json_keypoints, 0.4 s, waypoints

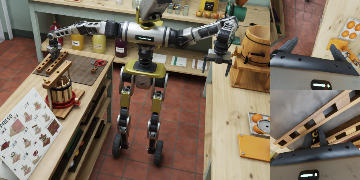R -130 -731 23, 0 0 -100, 91 -41 0, 25. L 367 424 427, 0 0 -100, 0 100 0, 110. Base. Camera 1754 229 1273, -79 -13 -60, -20 98 5
{"right": {"points": [-130.2, -731.2, 143.0, -150.3, -722.3, 22.9, -109.5, -740.4, 23.0]}, "left": {"points": [366.6, 423.6, 547.1, 366.6, 488.6, 427.1, 366.6, 358.6, 427.1]}, "base": [0.0, 0.0, 0.000]}

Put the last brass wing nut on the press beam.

{"right": {"points": [-130.4, -731.1, 141.9, -139.1, -727.2, 21.9, -120.8, -735.3, 22.0]}, "left": {"points": [366.5, 423.7, 546.7, 366.5, 488.6, 426.7, 366.5, 358.6, 426.7]}}
